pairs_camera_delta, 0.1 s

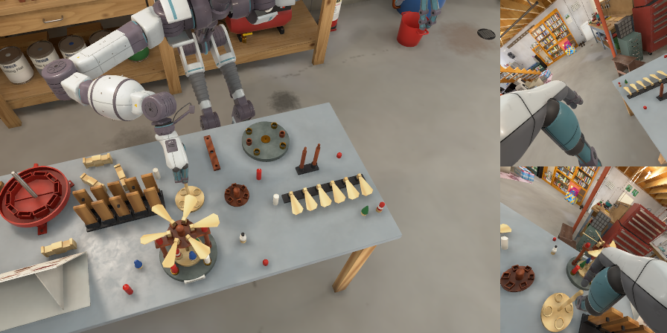R -231 27 1321, 1 59 81, 26 78 -57, 11, tips 22 36 153, 23 80 155, 9 55 93. L 553 -528 1317, 0 55 83, -42 -76 50, 119, tips 21 14 152, 30 -130 154, 6 -130 154. Base. Camera 1299, 0 -55 -83

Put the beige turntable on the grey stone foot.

R: position x=+1 y=+7 z=+11 rotation rx=+0.0 ry=+0.0 rz=-0.1 grip=-6 thumb thumb_x=+0 thumb_y=+5 thumb_z=+0 index index_x=+0 index_y=-5 index_z=+0 middle middle_x=+0 middle_y=+0 middle_z=+0 | L: position x=+0 y=+0 z=+0 | base forward=+0 left=+0 turn_left=+0.0
